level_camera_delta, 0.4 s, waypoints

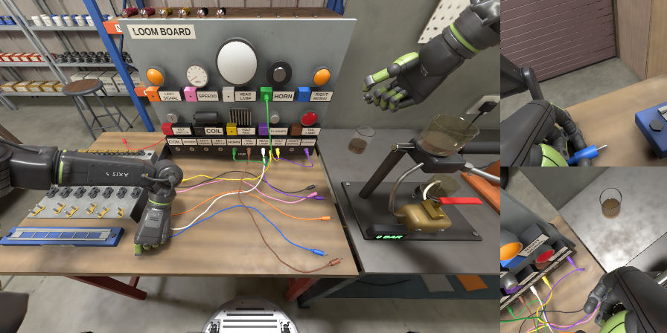R 236 184 373, -81 58 8, 55 71 45, 11, tips 18 28 106, 17 65 108, 6 44 74, -10 40 66, -21 39 60. L -301 536 202, -39 92 -1, -4 0 100, 1, tips 18 -35 105, 19 -57 107, 7 -45 63, -10 -42 57, -22 -41 52. Base. Head 0 47. Camera 531, 0 73 68, 100 0 0

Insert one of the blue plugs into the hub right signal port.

R500500500500500500501t500500500i500500500m500500500r500500500l500500501 L515460505500500500499t500493497i501507497m500500499r500499499l500500500 B500500500 E501500
